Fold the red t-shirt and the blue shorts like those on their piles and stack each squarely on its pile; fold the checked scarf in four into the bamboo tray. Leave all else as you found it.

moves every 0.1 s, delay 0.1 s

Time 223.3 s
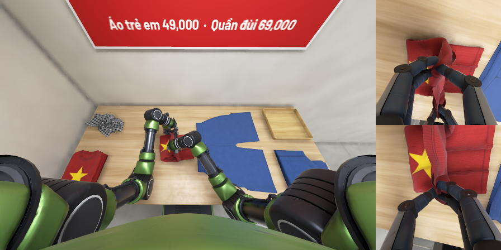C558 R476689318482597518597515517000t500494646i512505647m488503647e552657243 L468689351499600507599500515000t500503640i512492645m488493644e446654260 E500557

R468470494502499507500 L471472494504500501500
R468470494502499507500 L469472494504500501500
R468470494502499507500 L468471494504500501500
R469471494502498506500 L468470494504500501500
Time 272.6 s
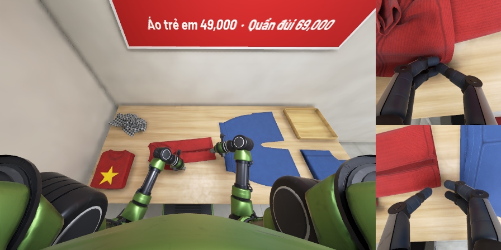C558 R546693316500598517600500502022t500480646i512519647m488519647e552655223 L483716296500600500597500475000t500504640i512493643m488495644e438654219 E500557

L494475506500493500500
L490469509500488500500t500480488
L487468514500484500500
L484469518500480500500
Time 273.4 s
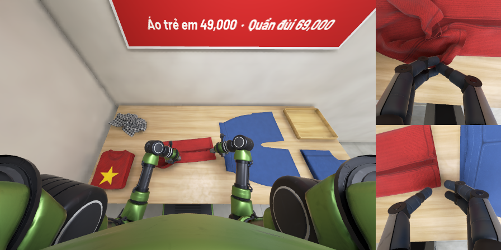C558 R546693316500598517600500502022t500480646i512519647m488519647e552655223 L475700305501600500600499507000t500504640i512493644m488495644e441655220 E500557

L485493527500476501500
L486498527500476500500
L487502527500475500500
L488505527501475500500
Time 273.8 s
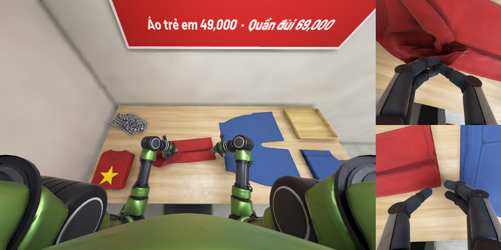C558 R546693316500598517600500502022t500480646i512519647m488519647e552655223 L470698314500600499594500533000t500504640i512493644m488495644e442655223 E500557

L488508528501476500500
L489511528501476500500
L490514526501478500500m500517491
L492516523500480501500
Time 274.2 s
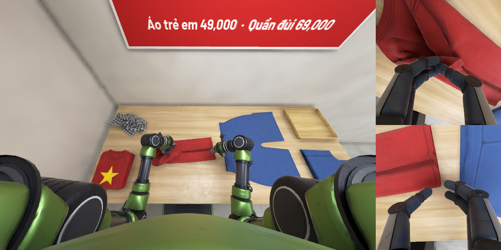C558 R546693316500598517600500502022t500480646i512519647m488519647e552655223 L466701323501600500582500557000t500504640i512493644m488495644e443656227 E500557

L494514519500484501500
L496512515501488500500
L497508508501492500500
hold
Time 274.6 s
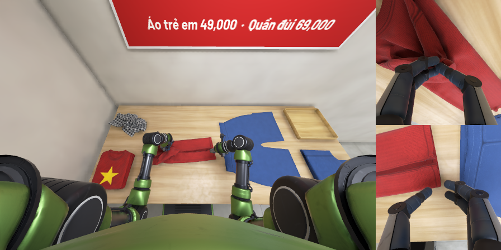C558 R546693316500599517600500502022t500480646i512519647m488519647e552655223 L464706329501600499571500571000t500504640i512493644m488495644e444656231 E500557

hold
hold
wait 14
L500501501500499500500
L499503503500497500500
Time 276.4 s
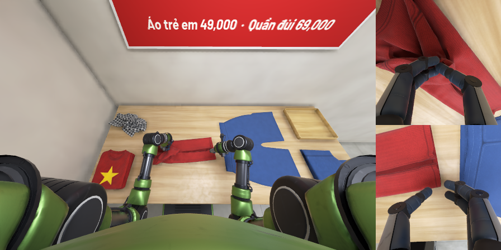C558 R546693316500599517600500502022t500480646i512519647m488519647e552655223 L464706330500600500569500572000t500504640i512493644m488495644e444656231 E500557

L498504505500496500500
L498504505500495500500
L497505505500495501500
L498505504500495501500
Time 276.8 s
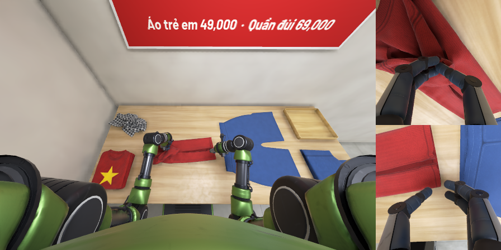C558 R546693316500599517600500502022t500480646i512519647m488519647e552655223 L464707331500600500566500575000t500504640i512493644m488495644e444656232 E500557

L498503503501496500500t500487493i500513494m500511494
Lt500500501i500502500m500500499
Lt500510505i500494503m500492503
L500500499t500512505i500493503m500491503
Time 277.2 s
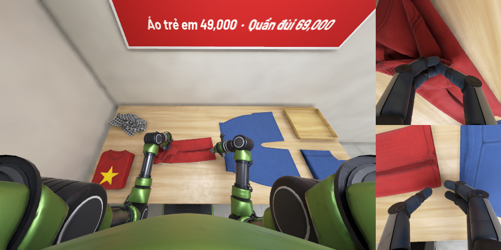C558 R546693316500599517600500502022t500480646i512519647m488519647e552655223 L463709333500600500563500578000t500504641i512493644m488495644e444656233 E500557

Lt500513505i500492502m500490503
Lt500506502i500496501m500495501
Lt500501500m500499500
Lt500502499i500497500m500497500
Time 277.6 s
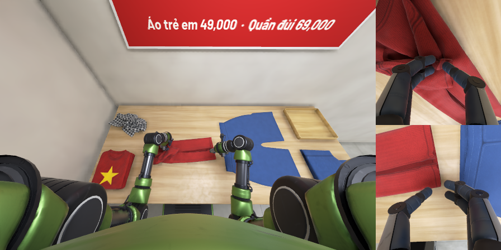C558 R546693316500599517600500502022t500480646i512519647m488519647e552655223 L463709333500600500563500578013t500516646i512485647m488485647e444656233 E500557

Li500496500
Lt500503500
Lm500498500
Lt500504500i500497500m500496500
Lt500504500i500496500m500495500
Lt500504500
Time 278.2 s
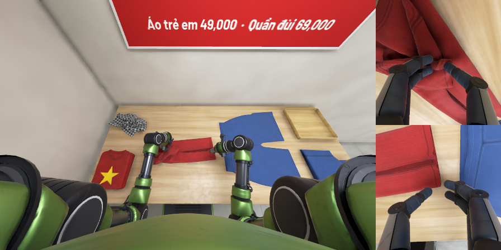C558 R546693316500599517600500502022t500480646i512519647m488519647e552655223 L463709333500600500563500578020t500519646i512481647m488482647e444656233 E500557

hold
hold
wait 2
L499491500500501500500
L498482501500502500500
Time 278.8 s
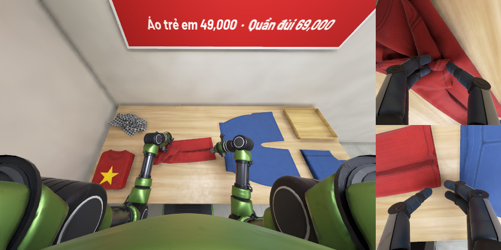C558 R546693316500599517600500502022t500480646i512519647m488519647e552655223 L463709333500600500563500578028t500523646i512478647m488478647e444656233 E500557

L496474502500505501500
L492471503499508501500
L483473505499514500500
L474477507500518500500
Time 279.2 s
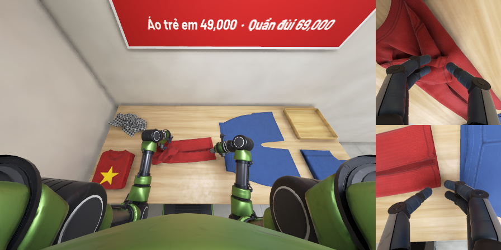C558 R546693316500598517600500502022t500480646i512519647m488519647e552655223 L461701334500600500567500574028t500523646i512478647m488478647e444657234 E500557

L464482508500522500500
L459487508500523500500
L458491507500524500500
L459495506500524500500
